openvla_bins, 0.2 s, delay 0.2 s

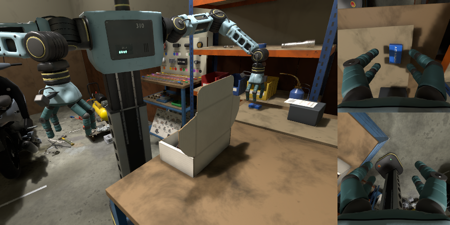R -273 47 513, 6 92 39, -100 7 0, 87, tips 19 -52 131, 19 52 132, -19 51 131, -19 -51 131. L 471 -85 996, 5 92 39, 72 -30 62, 62, tips 18 39 131, 19 -39 131, -19 -39 131, -19 39 131. Base. Camera 1257, -6 -92 -39

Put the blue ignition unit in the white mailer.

128 128 128 128 128 128 198 128 128 128 128 128 128 128 128 128 128 128 128 128 128 128 128 128 128 141 128 128 128 128 128 128 128 128 128 128 128 128 128 128 128
